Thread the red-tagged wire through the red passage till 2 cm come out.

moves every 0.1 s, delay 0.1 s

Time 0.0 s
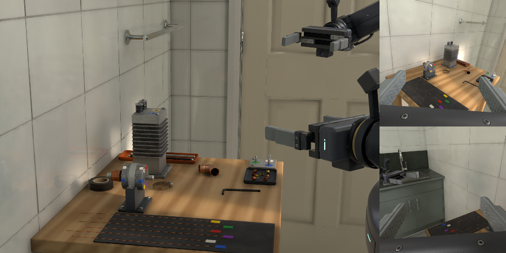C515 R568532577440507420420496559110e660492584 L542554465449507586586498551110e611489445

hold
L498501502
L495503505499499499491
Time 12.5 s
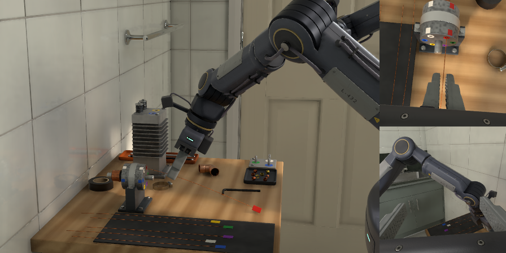C515 R568532577440507420420496559110e660492584 L490605556456590508518500598008e548517490

L501499499500500500497
hold
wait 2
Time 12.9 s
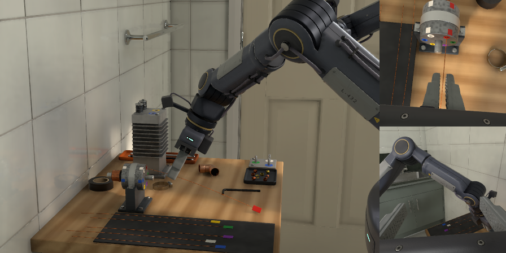C515 R568532577440507420420496559110e660492584 L490605556456590508518500598001e548517490

hold
L499499500
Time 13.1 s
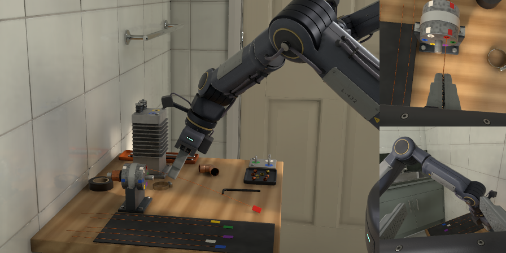C515 R568532577440507420420496559110e660492584 L490605556456590508518500598001e548517490

L496499500500500499500
L493498500500500497500
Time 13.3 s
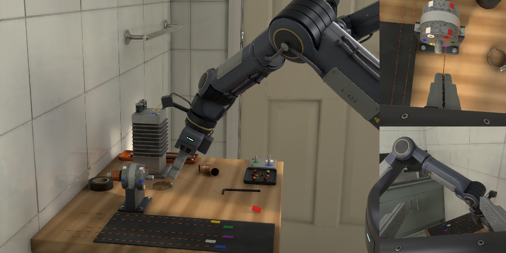C515 R568532577440507420420496559110e660492584 L490605557457590508518500598001e547518490

L490497501500500496500
L488496502500500496500
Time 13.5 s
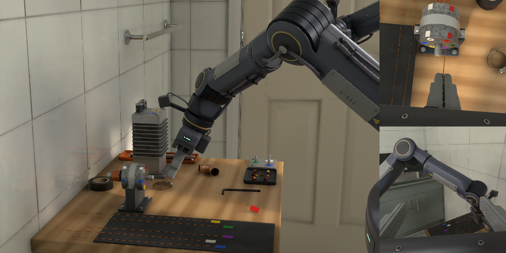C515 R568532577440507420420496559110e660492584 L488605557459591507518500598001e546519490

L488497502499500495500
L488496501499500495500
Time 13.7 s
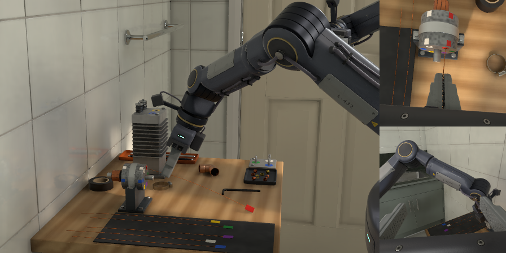C515 R568532577440507420420496559110e660492584 L484604557463593507518500598001e544522491

L489497501500500495500
L491497500500500497500
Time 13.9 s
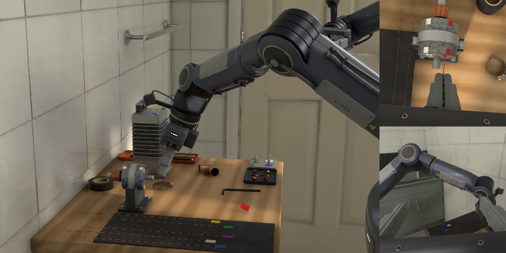C515 R568532577440507420420496559110e660492584 L482604558465594506518500598001e542525491

L495498500500500498500
L498499500
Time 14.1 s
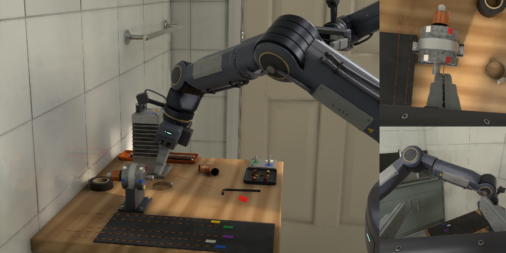C515 R568532577440507420420496559110e660492584 L481603558468594506518500598001e542526492

hold
hold
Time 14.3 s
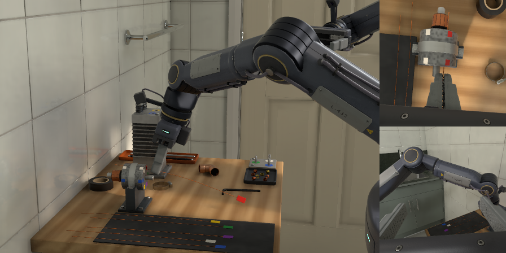C515 R568532577440507420420496559110e660492584 L480603558468595506518500598001e541527492

L500499499
hold
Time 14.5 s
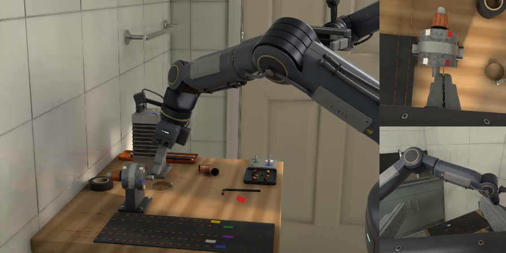C515 R568532577440507420420496559110e660492584 L480603558468595506518500598001e541527492

L501499499500500500511
L501500499
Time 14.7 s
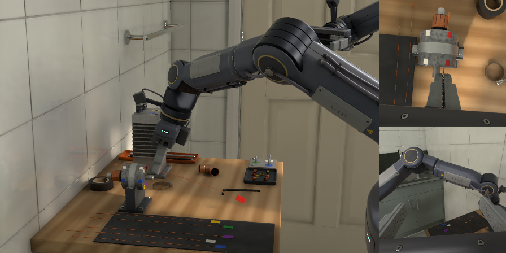C515 R568532577440507420420496559110e660492584 L480603558468595506518500598001e541527492

hold
hold
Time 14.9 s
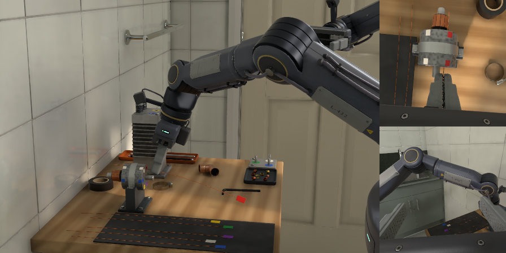C515 R568532577440507420420496559110e660492584 L480603558468595506518500598001e541527492

hold
hold
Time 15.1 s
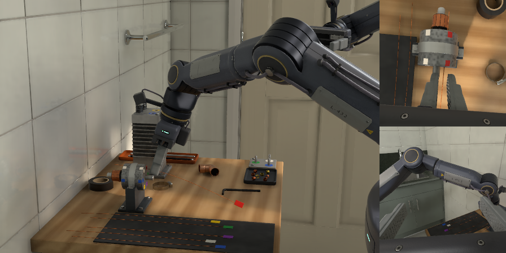C515 R568532577440507420420496559110e660492584 L480604558468595506518500598012e541527492

L502496499
L503490499
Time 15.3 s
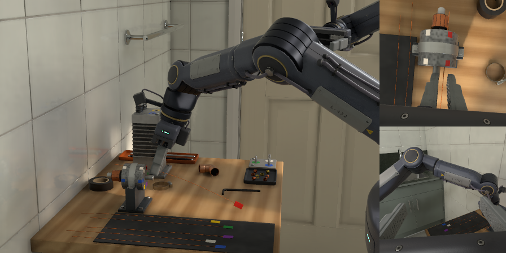C515 R568532577440507420420496559110e660492584 L480603558468595506518500598012e541526492

L507481499500500500505
L511472497
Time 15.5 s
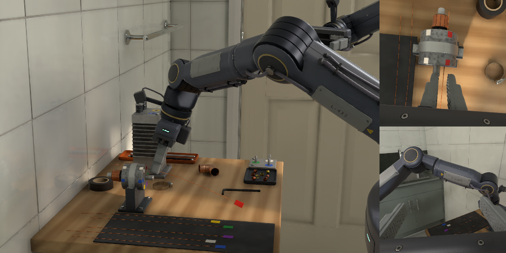C515 R568532577440507420420496559110e660492584 L481601558468595506518500598012e542525491

L518465496500500500516
L525461495
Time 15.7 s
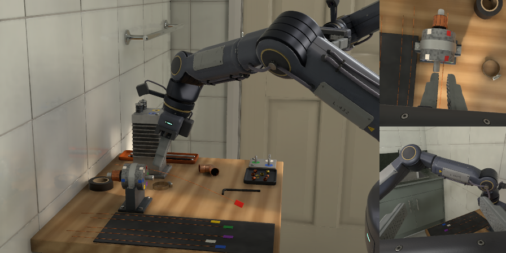C515 R568532577440507420420496559110e660492584 L485593557468595506518500598027e545520489

L528463495500500501509
L528464494
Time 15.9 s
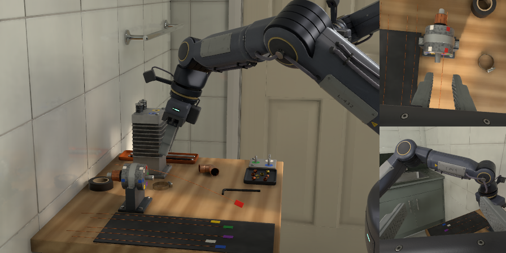C515 R568532577441507420420496559110e660492584 L489587557468595506518500598035e549515486

L522471495500500500504
L515480497
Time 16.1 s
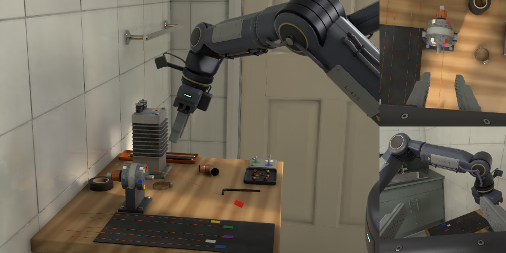C515 R568532577441507420420496559110e660492584 L495579555467594506518500598040e552511484

L509489498
L504495498499500500500
